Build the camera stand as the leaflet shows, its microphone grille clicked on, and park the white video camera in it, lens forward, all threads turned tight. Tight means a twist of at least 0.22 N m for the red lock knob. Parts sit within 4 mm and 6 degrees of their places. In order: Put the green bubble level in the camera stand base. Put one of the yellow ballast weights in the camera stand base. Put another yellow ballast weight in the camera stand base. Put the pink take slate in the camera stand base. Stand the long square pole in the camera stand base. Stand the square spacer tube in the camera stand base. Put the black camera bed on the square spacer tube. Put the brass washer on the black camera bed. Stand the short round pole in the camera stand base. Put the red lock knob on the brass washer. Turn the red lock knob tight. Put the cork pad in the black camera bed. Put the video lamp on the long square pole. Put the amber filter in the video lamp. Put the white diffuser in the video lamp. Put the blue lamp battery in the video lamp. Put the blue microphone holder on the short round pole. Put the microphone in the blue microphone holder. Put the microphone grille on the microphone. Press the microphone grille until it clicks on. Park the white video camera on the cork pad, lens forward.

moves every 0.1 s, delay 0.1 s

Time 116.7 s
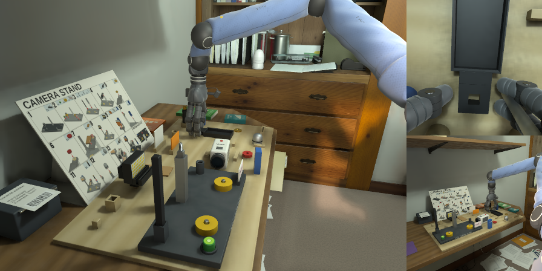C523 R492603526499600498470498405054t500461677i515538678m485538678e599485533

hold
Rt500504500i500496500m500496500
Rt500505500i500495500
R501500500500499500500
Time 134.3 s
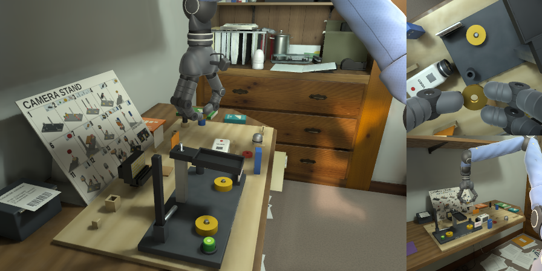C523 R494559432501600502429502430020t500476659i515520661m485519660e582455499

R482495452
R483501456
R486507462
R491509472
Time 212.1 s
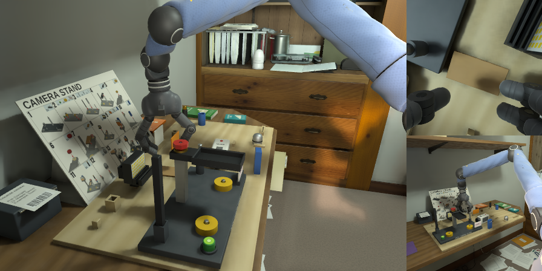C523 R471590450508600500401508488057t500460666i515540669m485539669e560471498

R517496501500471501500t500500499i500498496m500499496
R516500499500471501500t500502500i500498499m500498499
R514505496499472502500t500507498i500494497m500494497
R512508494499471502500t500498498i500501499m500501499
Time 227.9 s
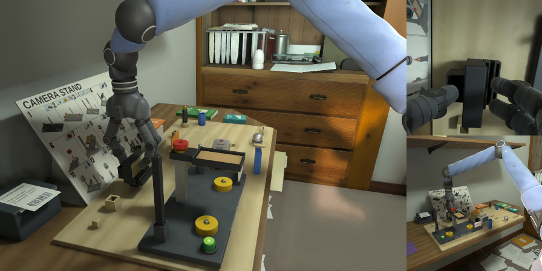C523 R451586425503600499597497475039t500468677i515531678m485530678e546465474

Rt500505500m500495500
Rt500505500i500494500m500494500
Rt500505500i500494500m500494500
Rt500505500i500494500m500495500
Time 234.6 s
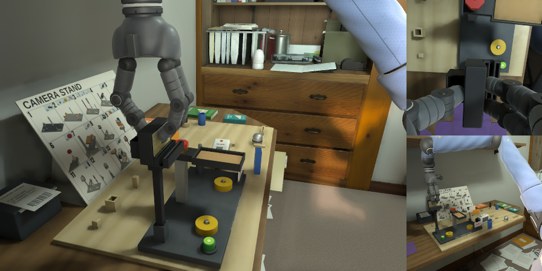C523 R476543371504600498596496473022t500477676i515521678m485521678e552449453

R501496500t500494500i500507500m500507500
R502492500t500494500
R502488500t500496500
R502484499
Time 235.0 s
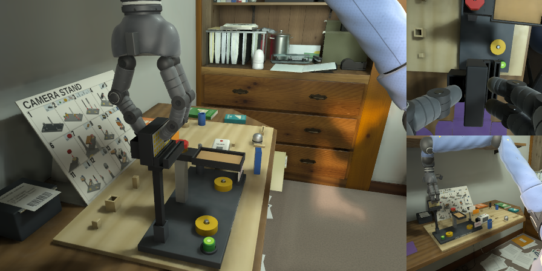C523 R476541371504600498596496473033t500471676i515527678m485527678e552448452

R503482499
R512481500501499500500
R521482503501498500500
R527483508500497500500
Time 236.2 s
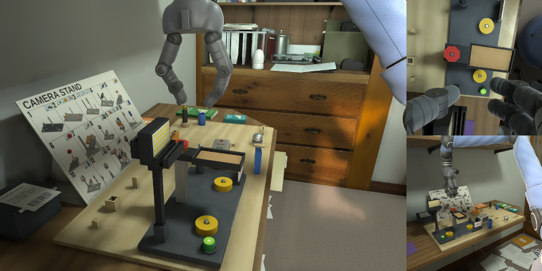C523 R493536397504600498597496478036t500470676i515529678m485529678e571445476

R500520544501503500500
R498523545501503500500
R496524546501503500500e504517527
R496523544e510506516
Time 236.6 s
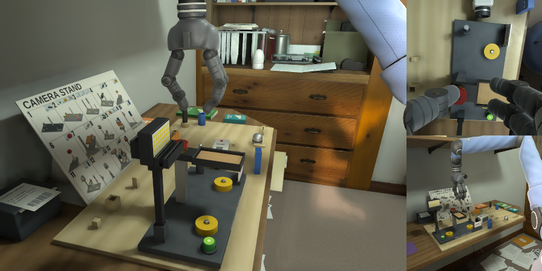C523 R493546417504600498597495474036t500470676i515529678m485529678e576450488

R496523543501502500500e510504513
R495522544501503501500e505510518
R492524545501503501500
R491524544501502500500
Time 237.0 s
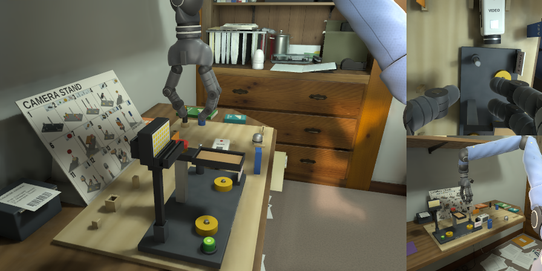C523 R490557437505600498595495471036t500470676i515529678m485529678e580454497

R491524543501502500500
R491524543
R490523543
R488523544
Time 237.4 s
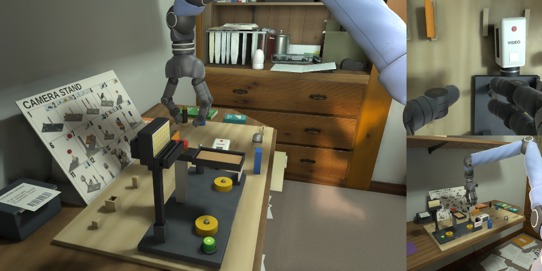C523 R485569456505600498595494468036t500470676i515529678m485529678e580461505

R487523543501499501500
R485523542501498501500
R483522540501497501500
R484517532501496500500
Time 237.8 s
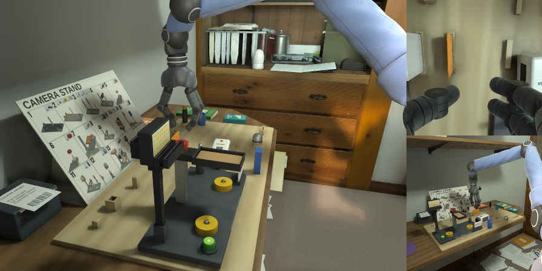C523 R479580475505600498595495470036t500470676i515529678m485529678e578467510

R487512523501497500500
R493505511501498501500
R498500502
hold
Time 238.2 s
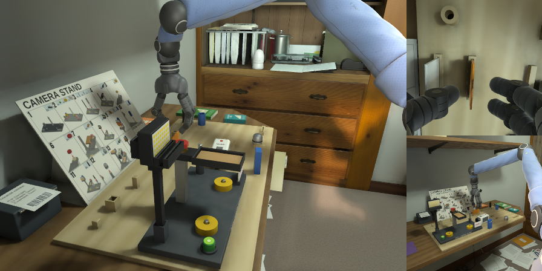C523 R473586486506600498596494474036t500470676i515529678m485529678e574470510

hold
R501506499t500504500i500495499m500495499
R500512499501500500500t500510500i500494499m500494499
R500512499t500504500i500495500
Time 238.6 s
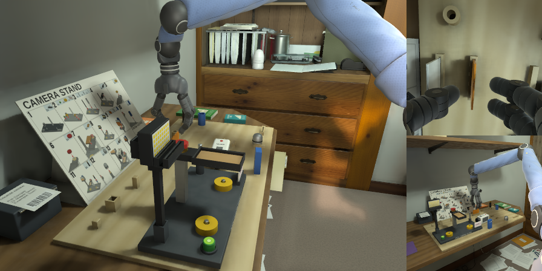C523 R473587486505600499596495474035t500471676i515528678m485528678e574471510

R501508499t500505500i500496500m500496500
R502505500t500503500i500496500m500496500
R502503500i500496500m500496500
Rt500503499m500498499
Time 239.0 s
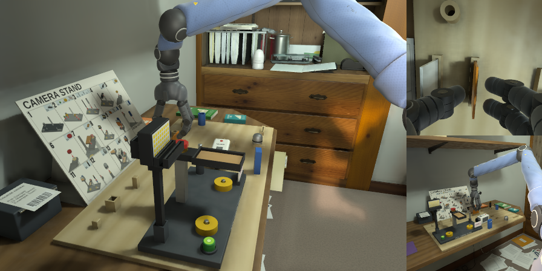C523 R472592486505600500596495474021t500478676i515522678m485522678e572473511

Rt500508497i500494498m500494498
Rt500502500i500499500m500499500
Rt500505499i500496499m500497500
Rt500496502i500502501m500502502
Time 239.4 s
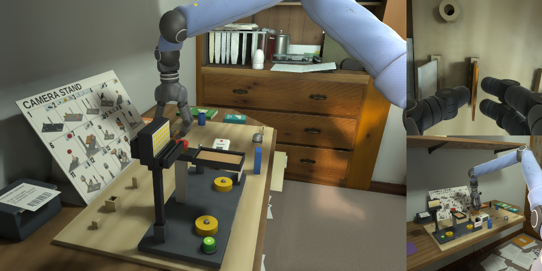C523 R472593486505600500596495474011t500484675i515517677m485517677e572473511

Rm500501501
hold
hold
Rt500499500
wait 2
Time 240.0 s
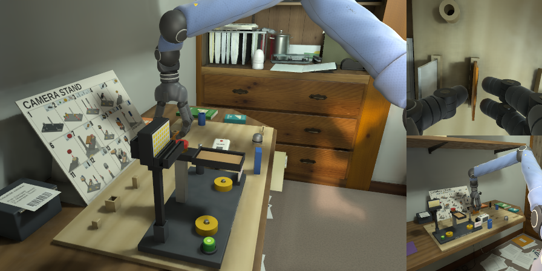C523 R472593486505600500596495474016t500480677i515519678m485519678e572473511

R502498500t500505500i500496500m500495500
R502499500
Rt500505500i500495500m500495500
Rt500505500i500495500m500495500
R501498500t500505500i500495500m500495500
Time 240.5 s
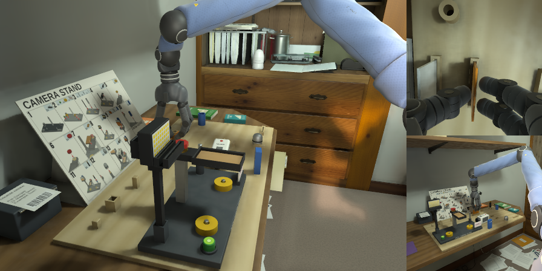C523 R473593486505600500596495474006t500485677i515515678m485514678e572473511

Rt500505500i500495500m500495500
Rt500502500i500495500m500495500
Rt500503499i500498499m500498499
Rt500508496i500495497m500494497
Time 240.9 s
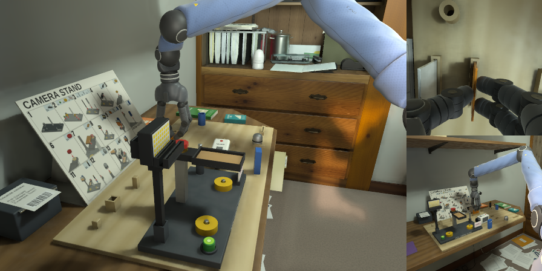C523 R473593486505600500596495474000t500488677i515511679m485510679e572473511

Rt500514493i500491495m500491495
R501496500t500515493i500490496m500489495
R501493500i500490496
R502490499
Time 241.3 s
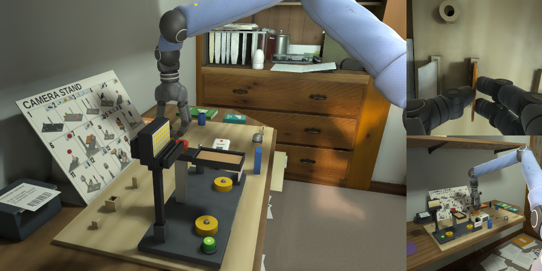C523 R472592486505600500596495474000t500490676i515510677m485510678e572473511

R502488499
R501486500
R502486499
R505483490
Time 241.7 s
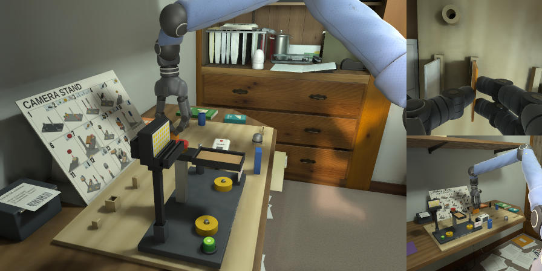C523 R473588486505600500596495474000t500490676i515510677m485510678e574471510

R508479480500501500500
R511474471
R513470464
R514468460
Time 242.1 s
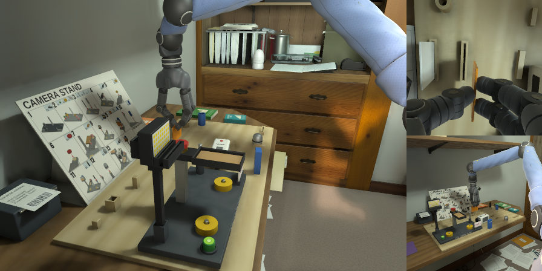C523 R476578476505600500596495473000t500490676i515510677m485510678e576466508

R513470460499500500500
R513471459
R513471458499500500500
R512471458
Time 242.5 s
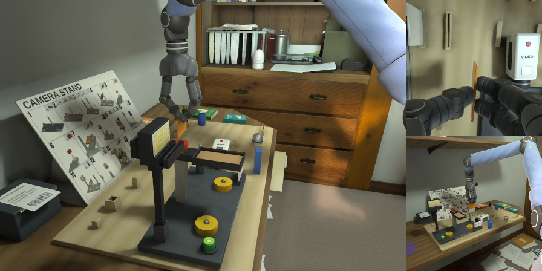C523 R482566458504600500596496473000t500490676i515510677m485510678e579460503

R512472458
R511473458500500500500
R511472457
R510473456499500501500
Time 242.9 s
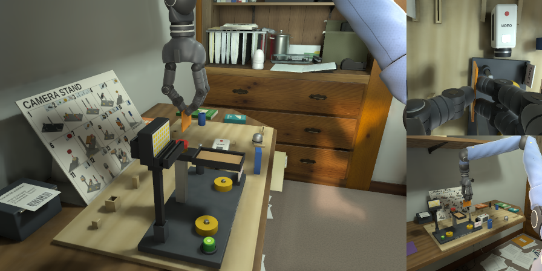C523 R486554440504600500596497473000t500490676i515510677m485510678e580453495

R509473457
R508474457
R507475455
R506476454
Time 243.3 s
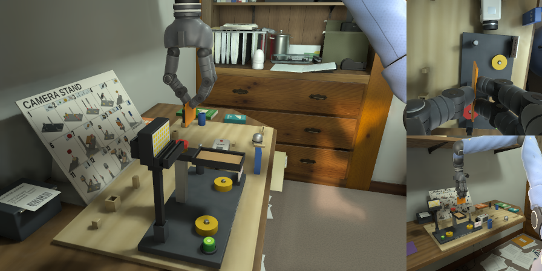C523 R490543421502600500596498473000t500490676i515510677m485510678e580446486

R505477454
R504479454
R502481453499499501500
R499485451
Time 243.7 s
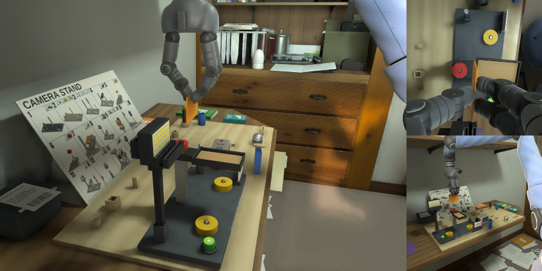C523 R491534400503600500596498473000t500490676i515510677m485510678e577440473

R496490450e480499470
R491497452500501501500e470508474
R488504455e465514478
R489508463e469514482
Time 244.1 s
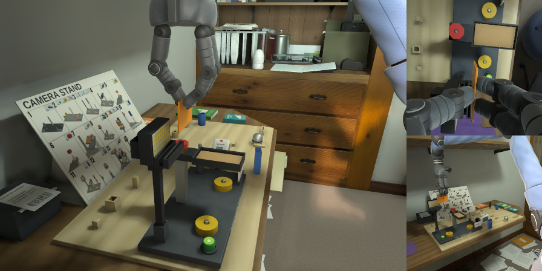C523 R488531378501600501596499473000t500490676i515510677m485510678e570438458

R491509474e476512488
R496505487
hold
hold
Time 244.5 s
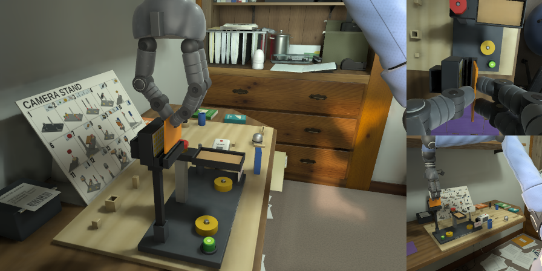C523 R484535369501600501596499473000t500490676i515510677m485510678e560442451

hold
R502501499500499501500
R503503498500498502500
R503502498
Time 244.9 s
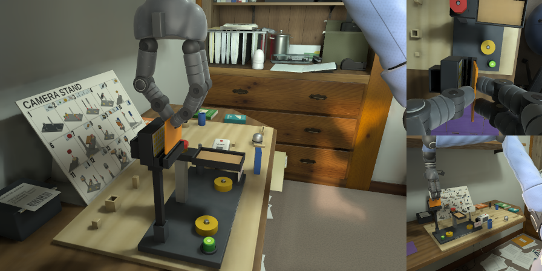C523 R485536369500600500597500474000t500490676i515510677m485510678e560442452

R503501500
R502502500
R501503500
R501502500
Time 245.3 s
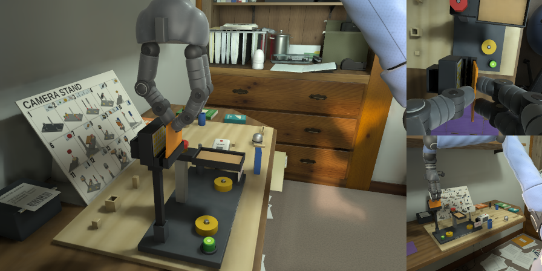C523 R485537369499600500597501475000t500490676i515510677m485510678e560443453

R502501500
hold
hold
R501498499
hold
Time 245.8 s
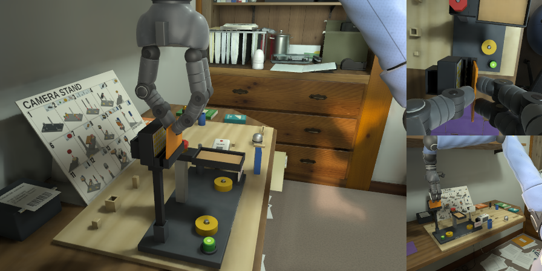C523 R485538369499600500597501475000t500490676i515510677m485510678e559443453

Rt500510496i500492497m500492497
Rt500503499i500497499m500497499
Rt500499500i500501500m500501500
Rt500498500i500502500m500502500
Rt500497500i500503500m500503500
R501497500
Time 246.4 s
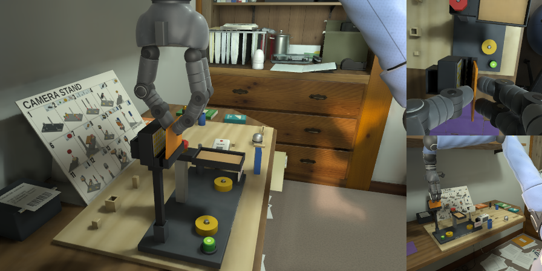C523 R485538369499600500597501475002t500487677i515512678m485512678e559443453

R501496500
R502495500t500499500m500502500
R502494500t500499500
R502492500t500499500i500501500
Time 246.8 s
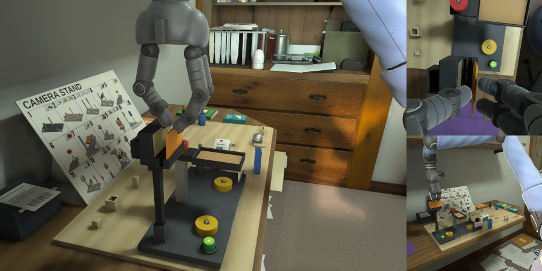C523 R485537369499600500597501475006t500485677i515514678m485514678e560443453

R502490500t500499500e499500497
R504489505e501500502
R506489513e505500508
R509492526500501499500e508502519
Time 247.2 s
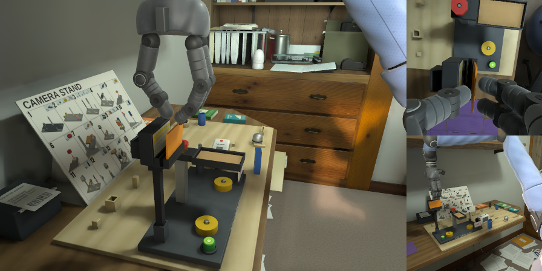C523 R485533370499600500597501475007t500484677i515514678m485515678e561442453

R511497536e509505528
R509505545500500499500
R507511549500500499500
R504517550e515505532
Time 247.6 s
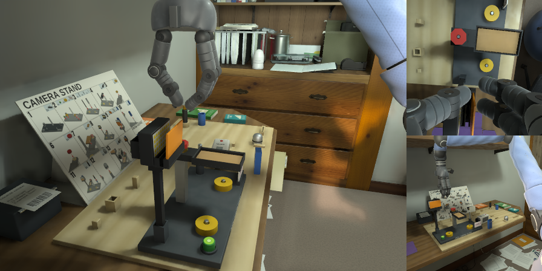C523 R489534388501600499597499474008t500484677i515515678m485515678e566444466

R502519549e516504527
R501519549501501499500e510511530
R499520549
R496521549e509510525
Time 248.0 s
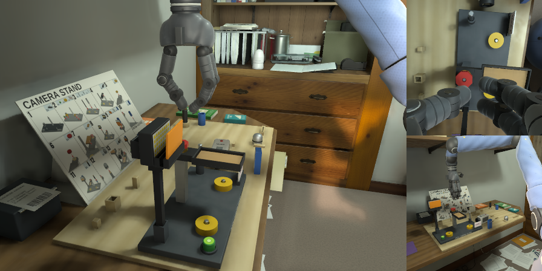C523 R489543409502600499596498473008t500484677i515515678m485515678e572448481

R495521549500500500500e513504518
R494520548e509507518
R493520548
R490522548501500500500
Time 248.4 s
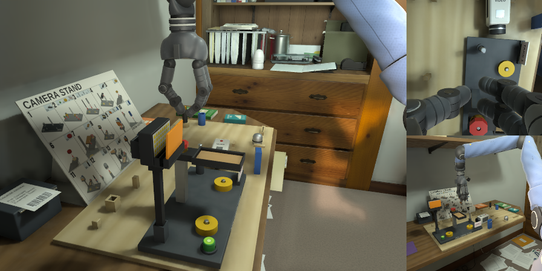C523 R486553431503600498596497473008t500484677i515515678m485515678e577451491

R488521548
R487520547501500500500
R486519546
R484520545
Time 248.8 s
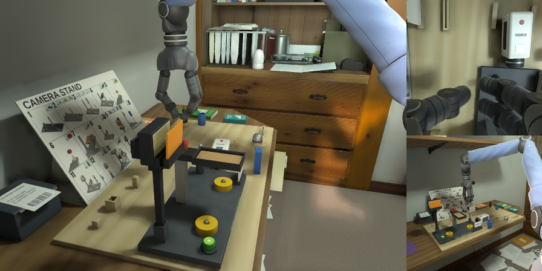C523 R480563452504600498596496473008t500484677i515515678m485515678e577458500

R481520546501500500500
R479520544
R478520543
R475519542
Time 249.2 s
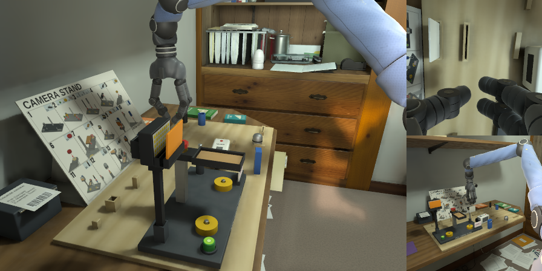C523 R471573472505600498596495473008t500484677i515515678m485515678e574464503

R474517540
R476515533501499500500
R481510522
R490504511
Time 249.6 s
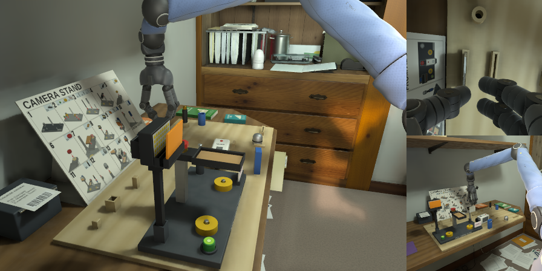C523 R460581488506600498596494474008t500484677i515515678m485515678e566469502

hold
hold
R501498499500500501500
R501500499t500496500i500504500m500504500
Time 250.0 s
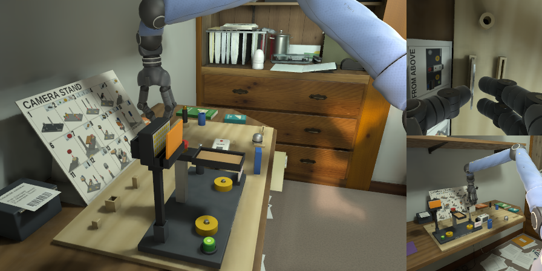C523 R458581490505600498596495474008t500484677i515515678m485515678e564470501

R501506499t500495500
R500512499i500504500
R500512499501500500500m500502500
R501509500
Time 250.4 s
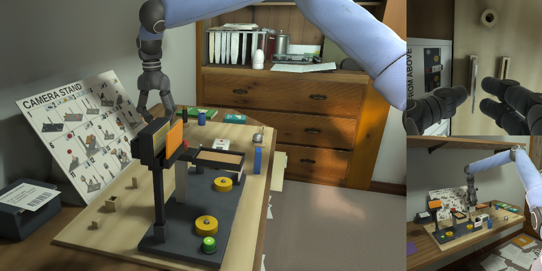C523 R458586490505600498596495474016t500480677i515518678m485518678e563472502

R502505499
R502503499
hold
R501499500
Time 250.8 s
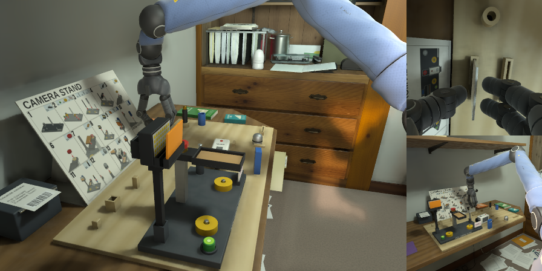C523 R458588490505600499596495474017t500479677i515519678m485519678e562473503

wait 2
R502499500t500505500i500496500m500495500
R503499501i500495500
Rt500505500m500495500
Rt500505500i500495500m500494500
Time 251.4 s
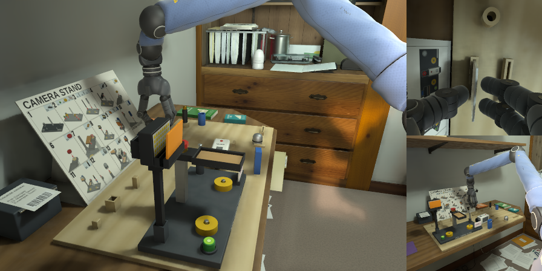C523 R458589490505600499596495474011t500483677i515516678m485516678e563473503

Rt500505500i500495500m500495500
Rt500505500i500495500m500494500
Rt500505500i500495500m500495500
Rt500503499i500498499m500497499
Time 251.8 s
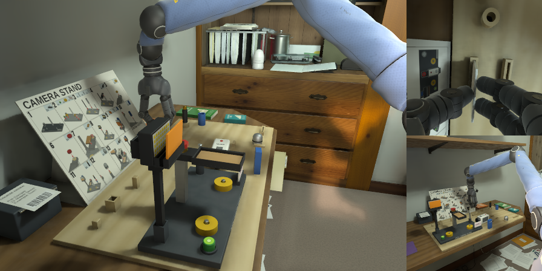C523 R458589490505600499596495474001t500488677i515511678m485511679e563473503

Rt500508496i500495497m500494497
Rt500513493i500491495m500490494
R501496500t500515492i500489495m500488494
R501493500t500514493
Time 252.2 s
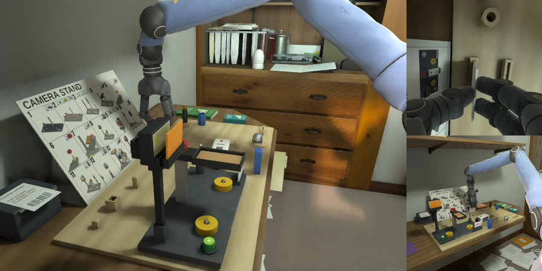C523 R458589490505600499596495474000t500490676i515510677m485510678e563473503

R502489499
R502487499
R501486499
R501486499
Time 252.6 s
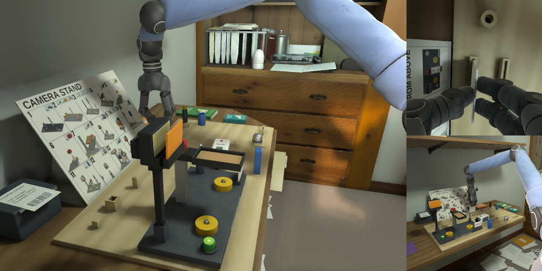C523 R458585490505600499596495474000t500490676i515510677m485510678e563472502

R504486495
R508483489
R516476477
R523470466
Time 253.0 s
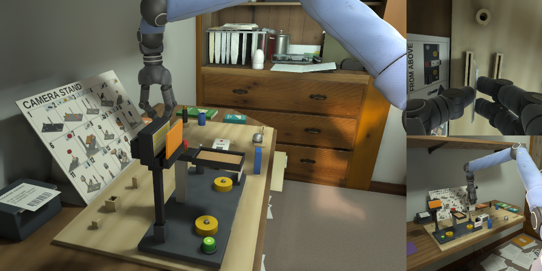C523 R460579486505600499596495474000t500490676i515510677m485510678e565468501

R526470460
R526472458
R526474457
R527474457
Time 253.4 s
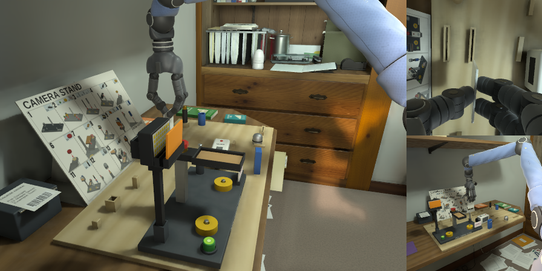C523 R471566469504600500596496474000t500490676i515510677m485510678e573461500

R526474457
R525475456
R524476455
R523475454
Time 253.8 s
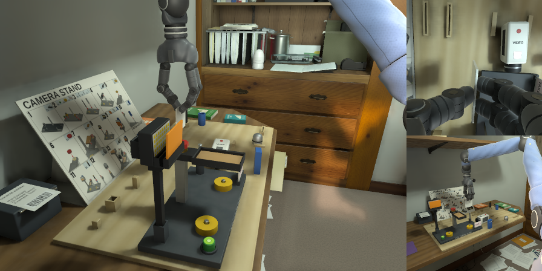C523 R482556451504600500596496474000t500490676i515510677m485510678e579455498

R521475453
R519476453
R516477452
R513476450
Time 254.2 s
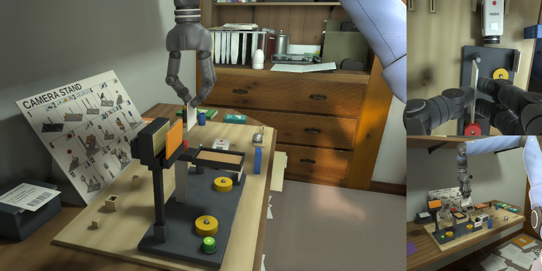C523 R491546430504600500596496474000t500490676i515510677m485510678e581449491

R508476450
R503478450
R497479448
R491481450
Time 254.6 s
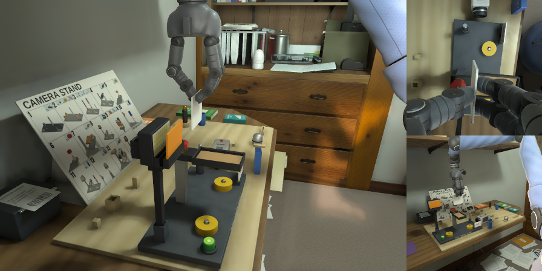C523 R493536409504600500596496474000t500490676i515510677m485510678e579442479

R486485455499501500500
R484489462
R486493467e478504477
R490497467e474510484
